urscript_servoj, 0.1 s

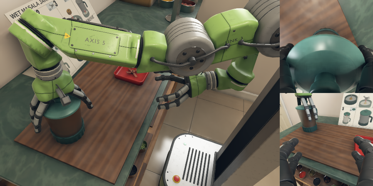R joints -83 -40 77 32 77 68 -3, 340 180 111, 90 35 -26, 37 -93 0, 118, tips 18 -67 147, 18 67 147, -18 67 147, -18 -66 147. L joints 22 21 35 43 43 -123 -102, 569 393 104, 0 0 -100, 54 84 0, 126, tips 18 75 146, 18 -77 145, -18 -77 145, -18 73 146. Torso joints 837. Base. Camera 262 664 568, 20 -67 -71, -93 -35 7
servoj([-1.4460, -0.7020, 1.3432, 0.5577, 1.3365, 1.1920, -0.0551]) # right
rq_move(16) # right
set_thumb([0.018, -0.067, 0.147]) # right
set_index([0.018, 0.067, 0.147]) # right
set_middle([-0.018, 0.067, 0.147]) # right
set_ring([-0.018, -0.066, 0.147]) # right
servoj([0.3838, 0.3751, 0.6025, 0.7499, 0.7490, -2.1441, -1.7855]) # left
rq_move(0) # left
set_thumb([0.018, 0.075, 0.146]) # left
set_index([0.018, -0.077, 0.145]) # left
set_middle([-0.018, -0.077, 0.145]) # left
set_ring([-0.018, 0.073, 0.146]) # left
set_torso([0.837])
set_base([0.000, 0.000, 0.0000])

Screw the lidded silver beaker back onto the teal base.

servoj([-1.4401, -0.6975, 1.3436, 0.5551, 1.3414, 1.1849, -0.0583]) # right
set_thumb([0.018, -0.068, 0.147]) # right
servoj([0.3827, 0.3885, 0.5556, 0.7409, 0.7126, -2.0879, -1.8151]) # left
rq_move(10) # left
set_thumb([0.018, 0.072, 0.147]) # left
set_index([0.018, -0.071, 0.148]) # left
set_middle([-0.018, -0.071, 0.147]) # left
set_torso([0.836])
